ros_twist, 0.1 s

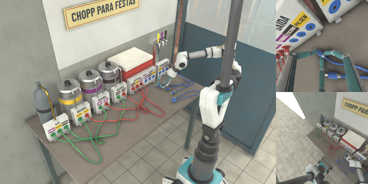R 616 -200 815, 44 27 -85, -72 -46 -52, 22, tips 0 -24 200, 13 6 199, -12 6 199. Base. Camera -389 1072 1973, 56 -56 -61, -70 -71 1

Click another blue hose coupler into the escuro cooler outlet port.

twist: {linear: {x: 0.000, y: 0.000, z: 0.000}, angular: {x: 0.00, y: 0.00, z: 0.00}}
gripper: {position: 0.019}
thumb: {thumb_x: 0.000, thumb_y: 0.000, thumb_z: 0.000}
index: {index_x: 0.000, index_y: 0.000, index_z: 0.000}
middle: {middle_x: -0.019, middle_y: 0.008, middle_z: 0.000}
cmd_vel: {linear: {x: 0.000, y: 0.000}, angular: {z: 0.00}}
